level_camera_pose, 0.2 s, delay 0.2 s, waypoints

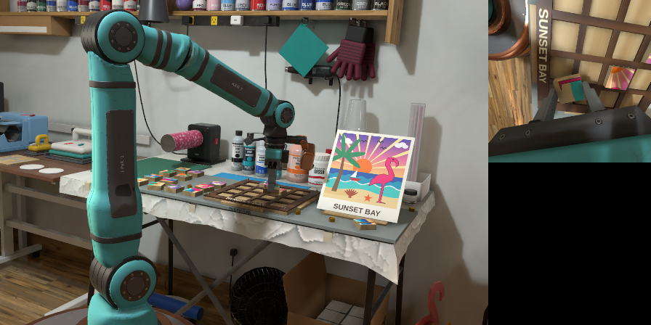R 103 361 1510, -1 100 1, 12 -1 99, 47. Camera 440, 1 19 98, 100 -5 0
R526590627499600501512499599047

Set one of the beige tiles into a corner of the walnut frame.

R531594618500600500547500588038
